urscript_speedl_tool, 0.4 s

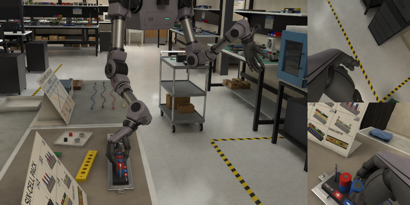R -123 600 1189, 12 93 -36, -92 -3 -38, 20, tips 14 29 124, 22 64 125, 5 64 124, -12 43 55, -28 40 51. L 590 283 1730, 53 58 -61, -13 -66 -74, 96, tips 15 12 123, 26 -105 124, 5 -106 125, -16 -106 122, -40 -102 103. Base. Camera 672, 1 29 96, 100 -2 0

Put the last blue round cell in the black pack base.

speedl(in_tool([0.003, 0.000, -0.005, 0.00, 0.00, 0.00]), a=5) # right
rq_move(198) # right
set_thumb([-0.004, -0.026, 0.006]) # right
set_index([0.000, 0.014, 0.003]) # right
set_middle([0.000, 0.013, 0.004]) # right
set_ring([0.000, 0.000, 0.000]) # right
set_little([0.000, 0.000, 0.000]) # right
speedl(in_tool([0.000, 0.000, 0.000, 0.00, 0.00, 0.00]), a=5) # left
rq_move(0) # left
set_thumb([0.000, 0.000, 0.000]) # left
set_index([0.000, 0.000, 0.000]) # left
set_middle([0.000, 0.000, 0.000]) # left
set_ring([0.000, 0.000, 0.000]) # left
set_little([0.000, 0.000, 0.000]) # left
set_base([0.000, 0.000, 0.000])
